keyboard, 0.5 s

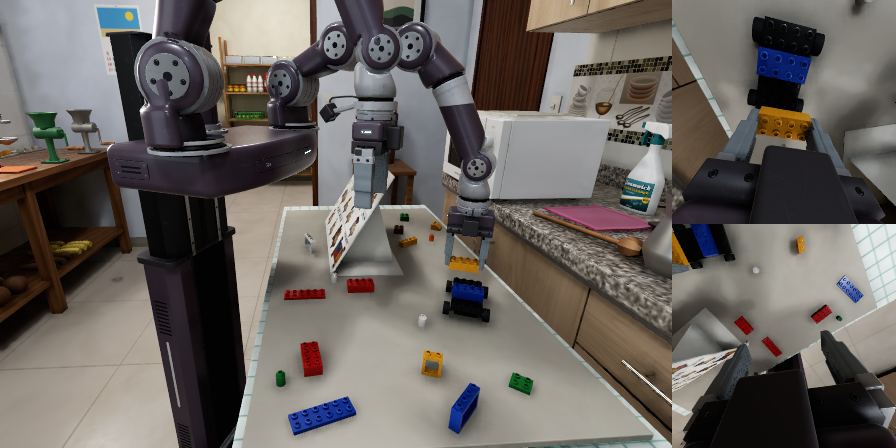R 63 163 603, 0 100 0, -35 0 -94, 94. L 300 363 749, 0 100 1, -95 -1 32, 63. Base. Camera 1262, 0 34 94, 100 -1 0

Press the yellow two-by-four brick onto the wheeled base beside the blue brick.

L> d4 f1 s27 e1 x9
